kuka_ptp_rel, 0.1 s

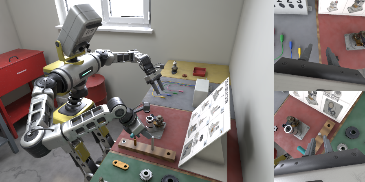R joints 73 52 -63 102 -97 70 -2, 528 -173 131, 38 42 -82, 74 -67 0, 26. L joints 57 66 -51 126 -118 79 42, 457 243 107, 53 -12 -84, -22 -98 1, 46. Torso joints 410. Camera 744 -725 680, -36 79 -50, 91 40 -3

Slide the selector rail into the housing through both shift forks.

; hold
